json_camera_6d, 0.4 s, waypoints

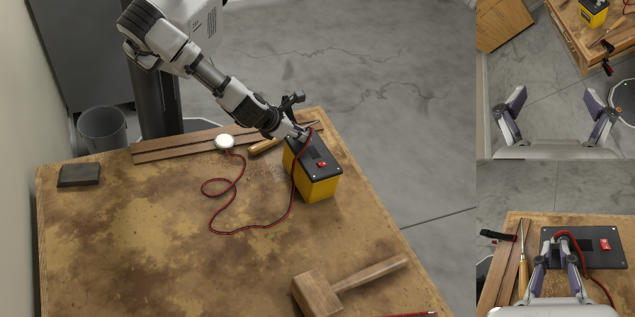R 170 -68 1238, 66 23 72, 39 71 -59, 15. L 393 -580 1396, 17 98 8, -94 14 31, 96. Camera 1924, 2 -65 -76
{"right": {"position": [0.170, -0.068, 1.238], "rotation": [0.640, -0.670, -0.376, 0.394, 0.707, -0.587], "gripper": 0.015}, "left": {"position": [0.393, -0.580, 1.396], "rotation": [-0.294, 0.128, -0.947, -0.941, 0.137, 0.310], "gripper": 0.096}}

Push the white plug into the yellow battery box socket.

{"right": {"position": [0.170, -0.067, 1.238], "rotation": [0.636, -0.672, -0.379, 0.392, 0.705, -0.591], "gripper": 0.034}, "left": {"position": [0.393, -0.580, 1.396], "rotation": [-0.294, 0.127, -0.947, -0.941, 0.138, 0.310], "gripper": 0.096}}
